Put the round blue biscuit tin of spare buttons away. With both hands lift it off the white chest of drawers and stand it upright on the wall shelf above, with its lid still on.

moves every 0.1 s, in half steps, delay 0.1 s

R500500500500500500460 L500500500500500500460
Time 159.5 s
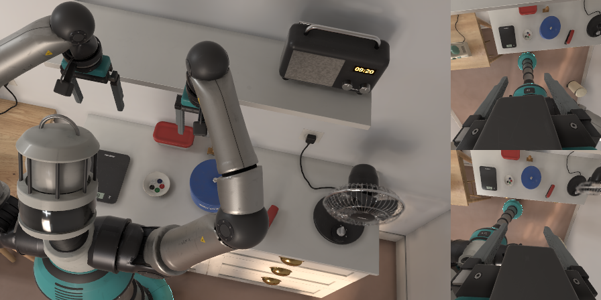C562 R507693364499600500598501482080e524667308 L451693382500600500598500482080e396661353

R503504497500500500460 L499506502500500500460
R510512496500500500460 L498516506501500498460
R522528490500500500460 L495534511501500498460
R533544484500500500460 L492556518503500499460e465512522
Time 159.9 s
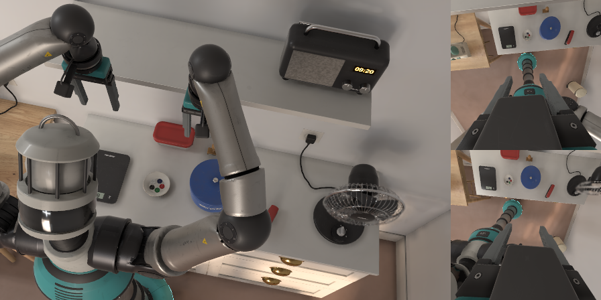C562 R508695363499600500598501482056e526668308 L450696382501600500598499482055e395661354

R545560480502500501460 L490574524503502497460e454518531
R554572475502500501460 L488588529504502495460e448528541
R555578473502500501467 L487596531507502494467e449534544
R554580475503500499500 L486598533507502494500e457532536
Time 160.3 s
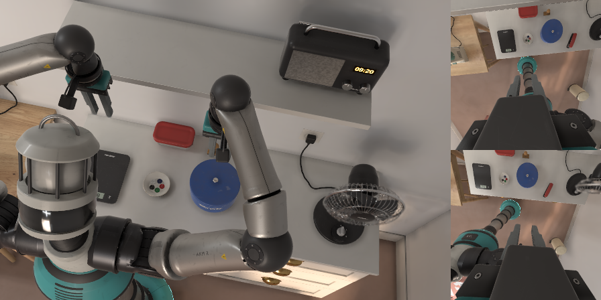C562 R518709358499600502598502482020e536677301 L448713388503600503598498481019e386665360

R551582478503500499500e550576469 L488598534505502493500e464526528
R550584480503500499500e535570463 L489600532505502493500e471526527
R546582483504500500500e526564459 L490598533507502494500e476528527
R542582483e517560459 L490596533507502494500e481528529
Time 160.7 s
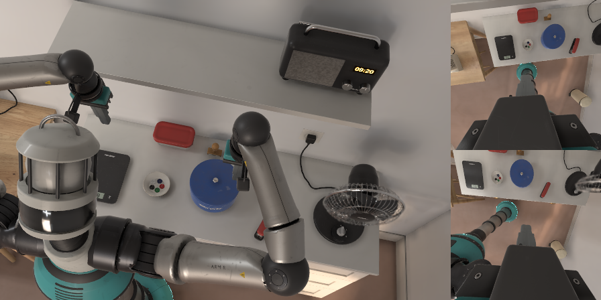C562 R530727354499600504598502482000e547694294 L445736395508599507598494479000e378671367

R539582486504500502500e512558462 L490594533507502494500e484528528
R534584491504500500500e501542457 L492594534507502494500e488530528
R532588492506500501500e488520451 L496594535508502492500e495532528
R529590493506502501500e482508451 L497598533508504492500e495540537
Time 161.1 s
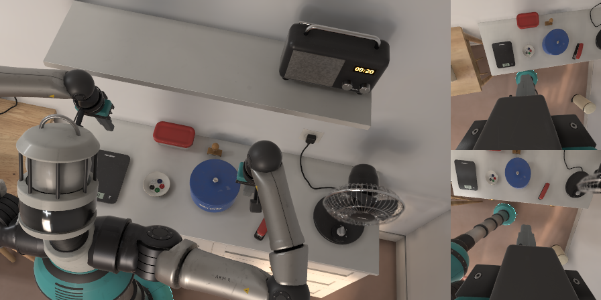C562 R538746352498600508598503483000e550706285 L444757402512599512597491477000e375678374

R527594498508502501500 L499598532508504492500e492554544
R523598508509500499500 L503600534508502491500e490570548
R518598514511500500500 L509600534510502491500e490584550
R512600518513500501500 L515598532510504491500e498580545
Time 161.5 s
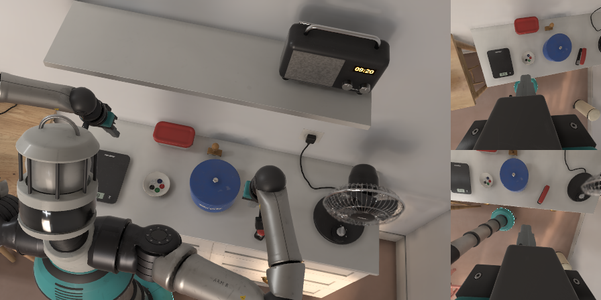C562 R543767353497599515598505483000e547708277 L444779409519597517595486474000e373690383

R510600524515500500500 L521594528511504489500e503580538
R506600533515500500500 L527590524511504489500e512576533
R503598540517500501500 L534586523511504489500
R502596546519500502500 L542582520513504490500
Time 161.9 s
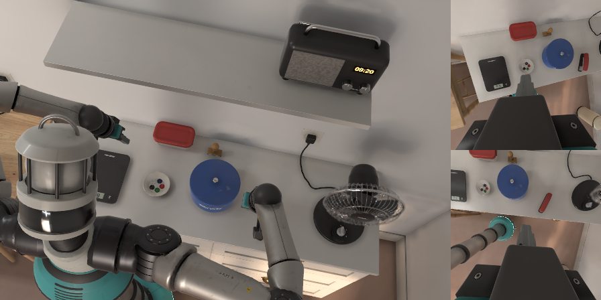C562 R544788359496597526598509483000e548711278 L449799414527594523593481469000e374708392

R500592550521502502500 L549576512513504490500
R501590555521502502500 L556570506511504489500
R504588558522500500500 L563568501512504488500
R508586562523500501500 L569564497511502489500
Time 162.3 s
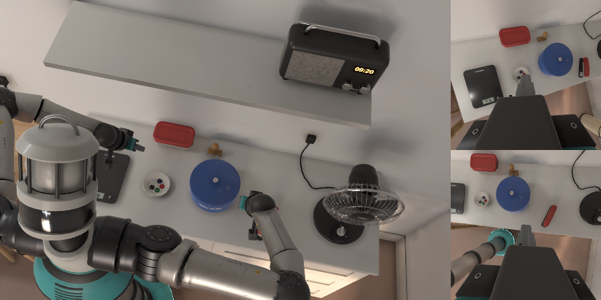C562 R544809371494591540598513485000e554718287 L460816416535589529590477464000e382723397

R514584565523502501500 L577560492511502489500
R519582567523502501500 L584558486511504489500
R521574563523500501500 L581552482510504491500
R523562553521500502500 L570544484508502492500
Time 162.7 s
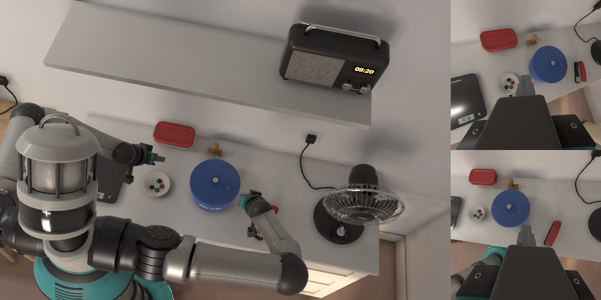C562 R547827385492583555598517487000e557731299 L477830413542584535588473460000e394740398

R522544540514502502500 L556532487507502494500
R518528525509502499500 L537520490
R511514515506500501500 L520510493502500496500
R506506507 L508504497501500498500
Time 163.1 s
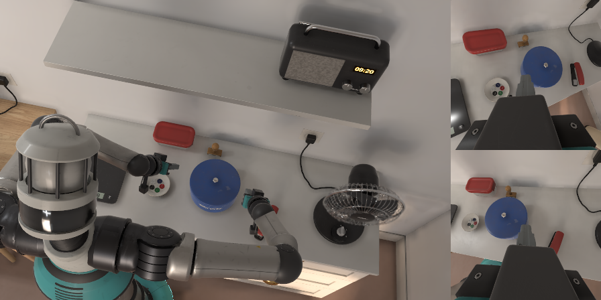C562 R550836392492577563597520489000e557740307 L488836411545581537586471458000e404750395

hold
hold
hold
R502502501 L500502500
R500512500e501514498 L500512500e502508501
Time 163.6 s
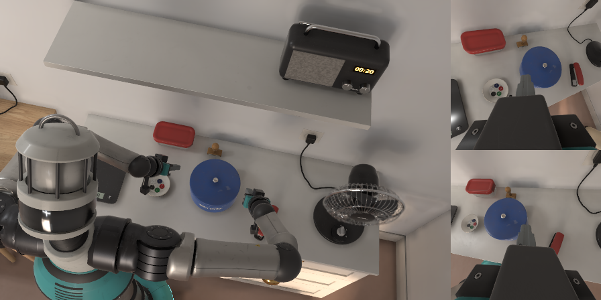C562 R551836393491576564597520489000e557741308 L488836411545581537586471458000e405751394

R500526500e499530497 L500528500e502524501
R500540500e501540498 L500540500e500538500
R502550501e499548502 L500548500e501546498
R500552500e499550502 L500552500e501550498
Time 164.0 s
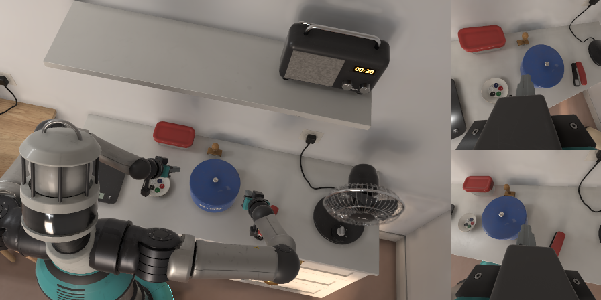C562 R551842393491576564597520489000e557746308 L488842411545581537586471458000e405756395

R500548500e500546500 L500548500e501548498
R500544500e500544500 L500544500e501544498
R500540500e500540500 L500542500e500540500
R499538502e500538500 L500538500e500538500
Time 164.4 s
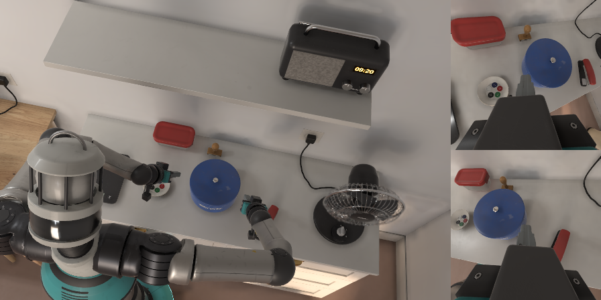C562 R551853393491576564597520489000e557757309 L488853411545581537586471458000e405767394

R500538500e500538500 L500536500e500538500
R500536500e500538500 L500536500e500538500
R500536500e501538498 L500538500e500538500
R500532500e501534498 L500532500e499534502
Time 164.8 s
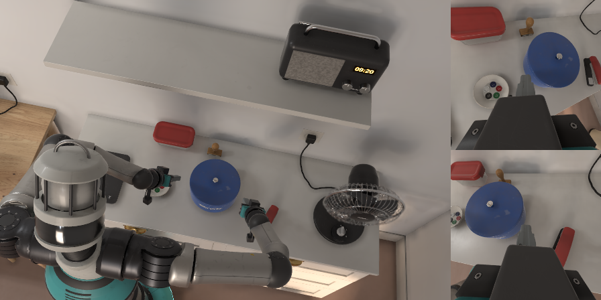C562 R551861393491576564597520489000e557765309 L488861411545581537586471458000e405775394

R500524500e502526496 L500522500e498526504
Re502512496 Le498512504
hold
hold
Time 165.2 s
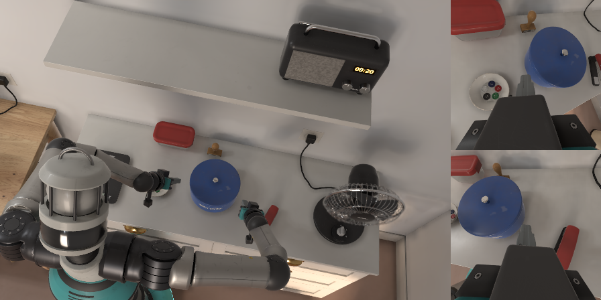C562 R551866393491576564597520489000e557771308 L488866411545581537586471458000e405781395

hold
hold
R501496498503498499500 L500496496500498500500
R501490498 L499492491
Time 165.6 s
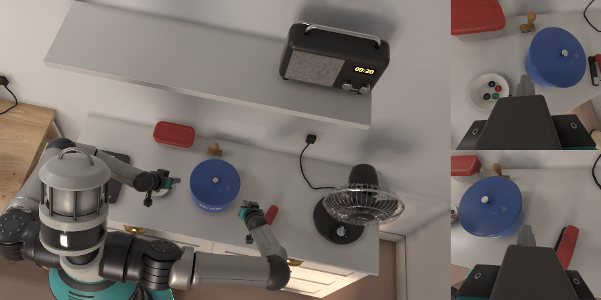C562 R551866393491576564597520489000e557771308 L488866411545581538586471458000e405781395

R500494504505498498500 L502496494500498500500
R500508515505498498500 L507508505500496500500
R501536529 L515534521
R504556541503500499500 L520556535
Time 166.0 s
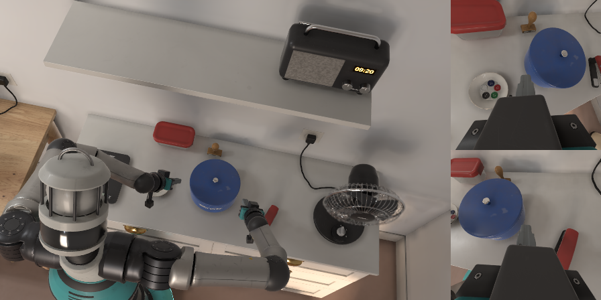C562 R551867395491574566598519492000e557772308 L489867411545581539587471460000e406781395

R504562547 L520564541
R503556545 L520558539
R494540534 L522542525
R486528522 L524526510
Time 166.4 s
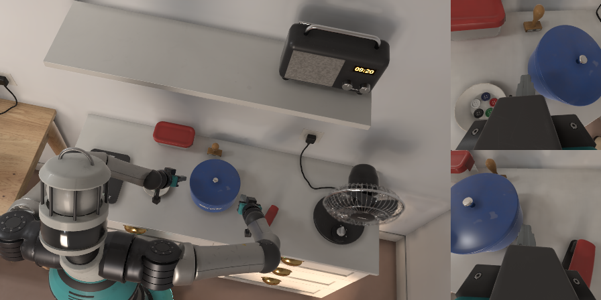C562 R551879404491574567598519492000e553781321 L494880419544581538587471460000e414789390

R480516511 L524512499
R479502508 L521502496
R488488503 L512488497
R490476504 L510474496
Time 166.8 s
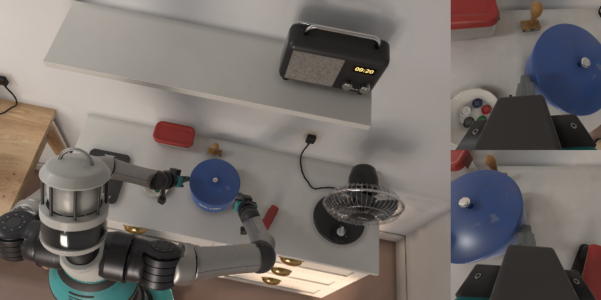C562 R548882406492574567598519491000e551786322 L498882420543581539588472460000e420791387

R491458505 L510456496
R490448504 L509448495
R490450504e513468490 L509450495
R490460504 L508460497
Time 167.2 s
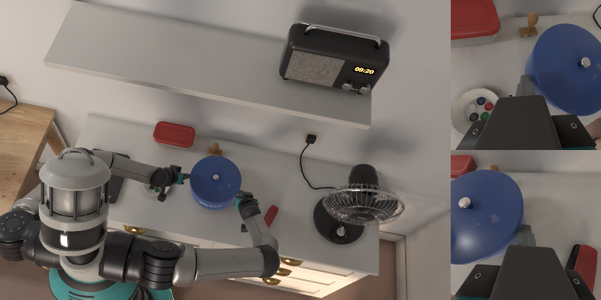C562 R548874407493574566598518491000e553783318 L498874420543581539588473460000e418786390

R488476503 L508476497
hold
hold
hold
R489486506 L506484496500502496500
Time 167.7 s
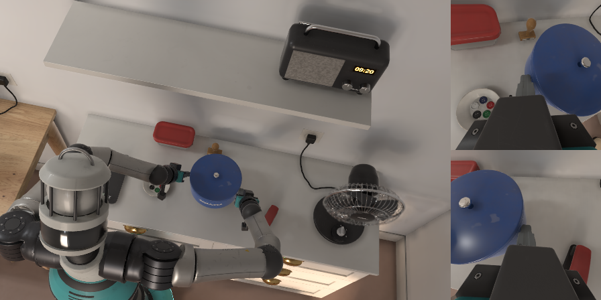C562 R548870407493575566598518491000e554779317 L498870420543581539588473461000e417783391

R487474510 L503472497
R485458511501494503500 L503456499501500494500
R482442512 L501442498499500493500
R482422516504494502500 L499420497497500492500
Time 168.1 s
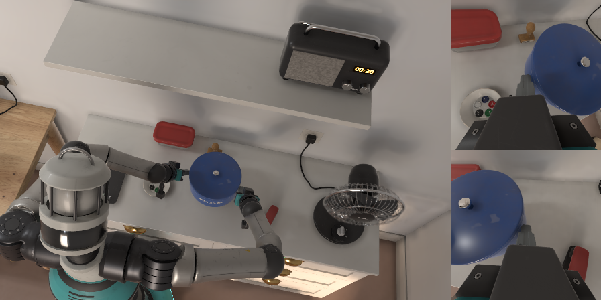C562 R547866407492575566598518492000e555776316 L497866420544581539588472461000e415780393

R479406515504492502500 L496404498498500490500e469434522
R477396512503492503500 L495394496499500491500
R476392510 L496390494499500491500
R476392505501494503500 L498388490
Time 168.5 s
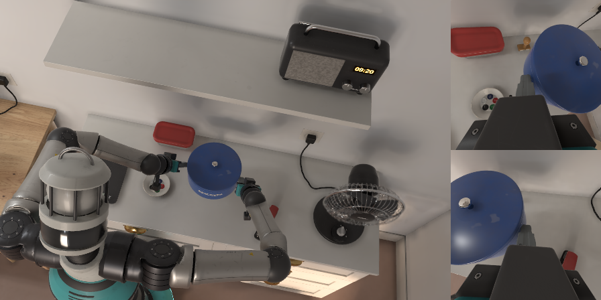C562 R545847410489574566598518495000e557768312 L495848420547579539587468462000e408767397

R474390504 L497388488499502493500
R472390499503494503500 L495388485499502491500
R470390494 L494388482499504491500
R470392489 L492388479499504493500
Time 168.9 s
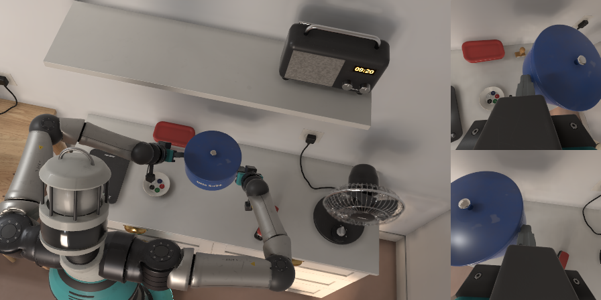C562 R543824410488575565598518497000e558761305 L492825419549578539586464463000e400753398

R469392487 L490390476e467428486
R466394483502494505500 L488392471501504494500e467430481
R464396478504492506500 L485392468501504494500
R460396472503492508500 L483392464
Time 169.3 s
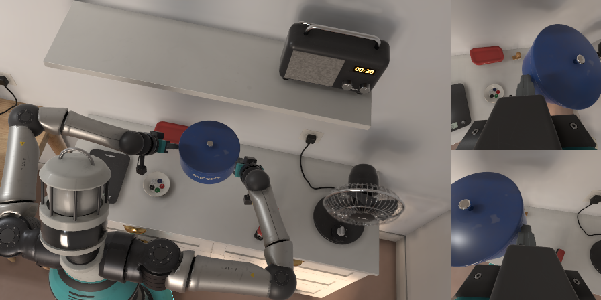C562 R539802406487575565598519498000e557758300 L488803415551577538585462462000e393738396

R459398469502492510500 L481396462501502494500
R456402466502492510500 L479398458501504494500
R453404463503492508500 L476400455
R452406460503492508500 L473402452500504496500e460454466
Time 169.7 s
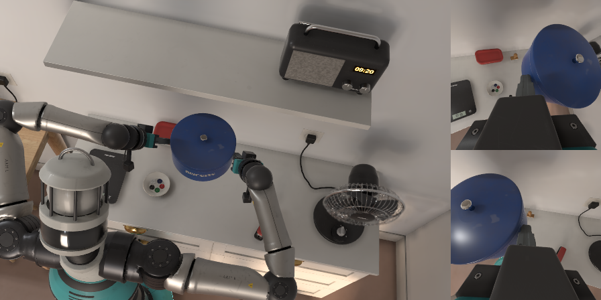C562 R533781399482573566597522501000e556755295 L482781408552577537584461462000e384727390

R451408457503492508500 L472406449e459458463
R450412455503492508500 L472410449501504494500e461464464
R451418457 L473416452
R456430466502494505500 L478426460
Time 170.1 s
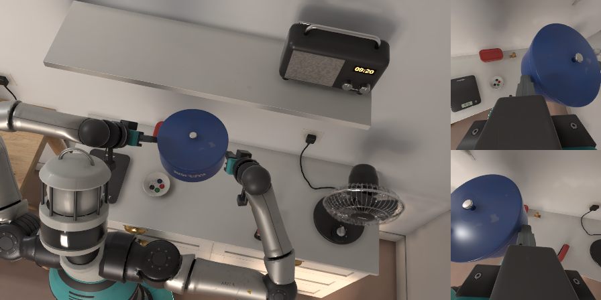C562 R525761389478572566597526504000e556754295 L474762398554576536583460461000e375718382

R463442475 L485440470
R472458488 L493458482
R478474495 L499472491
R483486499 L504484495
